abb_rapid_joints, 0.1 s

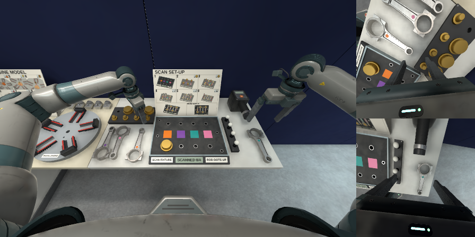R joints 63 67 -52 116 -94 105 -135, 505 -417 154, 0 0 -100, 0 -100 0, 128. L joints 77 42 -81 107 81 -93 13, 580 216 74, -1 -1 -100, 77 64 -1, 67. Torso joints 702. Base. Head 0 50. Camera 132 -1 602, 64 0 -77, 0 -100 0
T_ROB_R: MoveAbsJ [62.5,67.1,-52.1,116.2,-94.1,105.4,-134.9], vmax, fine, tool0;
T_ROB_R: g_MoveTo 128.0;
T_ROB_L: MoveAbsJ [76.5,42.5,-80.9,107.0,81.0,-92.7,13.5], vmax, fine, tool0;
T_ROB_L: g_MoveTo 67.2;
Set_torso [701.7];
Set_base [0.0,0.0,0.0];
Set_head [0.1,49.9];

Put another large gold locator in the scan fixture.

T_ROB_R: MoveAbsJ [62.6,67.1,-52.1,116.2,-94.1,105.5,-134.9], vmax, fine, tool0;
T_ROB_L: MoveAbsJ [77.4,44.1,-80.4,96.3,81.1,-91.6,1.4], vmax, fine, tool0;
Set_base [0.0,0.1,0.0];
Set_head [-0.1,49.9];
